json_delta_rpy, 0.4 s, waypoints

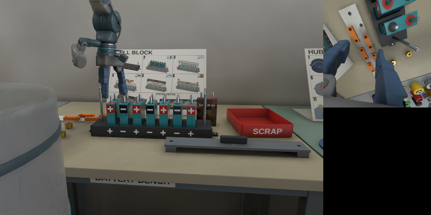R 555 -180 913, -7 7 -100, -64 76 9, 66. Base. Camera -311 -275 1079, 96 -11 -25, -12 -99 -1

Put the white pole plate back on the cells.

{"arm": {"position": {"x": 18.9, "y": 40.5, "z": -58.6}, "rotation": {"roll": 1.0, "pitch": 0.5, "yaw": 35.4}}, "base": {"forward": 0.1, "left": -0.1, "turn_left": 0.0}}
